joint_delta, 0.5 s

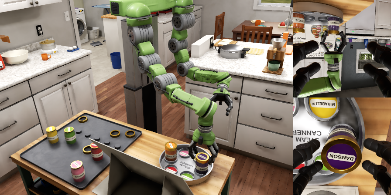R joints 18 31 27 39 139 120 109, 611 -371 96, 0 0 -100, 98 21 0, 60, tips 19 -38 146, 18 38 146, -18 39 146, -18 -39 146. L joints -7 -16 30 86 84 -77 -137, 514 -58 159, 39 -85 -35, 91 41 0, 68, tips 19 42 147, 18 -42 147, -18 -41 147, -18 42 147. Torso joints 822. Base. Camera 1075 -1181 883, -62 63 -46, 73 68 -5

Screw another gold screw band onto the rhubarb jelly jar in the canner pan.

R521417614535435606373499t500500500i500500500r500500500 L500499501502499500501500t500500500i500500500m500500500r500501500 B500500500
